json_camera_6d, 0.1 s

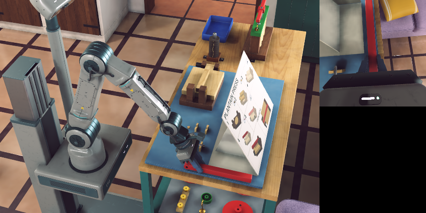R 155 228 1804, 52 74 44, -31 64 -71, 23. Base. Camera 1398, -4 -75 -66
{"arm": {"position": [0.155, 0.228, 1.804], "rotation": [0.800, -0.230, -0.554, -0.307, 0.636, -0.708], "gripper": 0.023}, "base": [0.000, 0.000, 0.000]}

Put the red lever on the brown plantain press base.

{"arm": {"position": [0.152, 0.220, 1.798], "rotation": [0.799, -0.231, -0.555, -0.307, 0.636, -0.708], "gripper": 0.013}, "base": [0.000, 0.000, 0.000]}
